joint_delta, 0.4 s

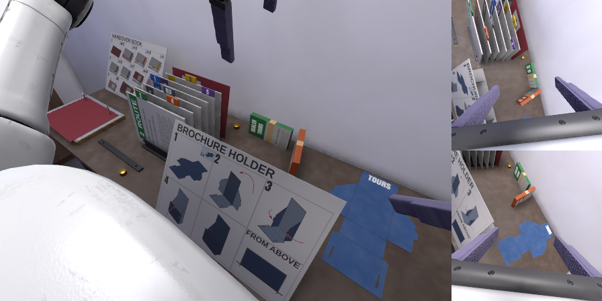R joints 76 36 -46 129 -110 100 17, 449 -74 1118, 52 35 -78, 80 -53 30, 128. L joints 118 47 -78 101 -98 115 138, 500 301 1231, 45 27 -85, 89 -4 46, 128. Torso joints 371. Base. Head 40 45. Camera 133 52 1343, 54 45 -71, 64 -77 0

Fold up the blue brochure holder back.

R501499499500500501501500 L500501501502500499501500 B500500362
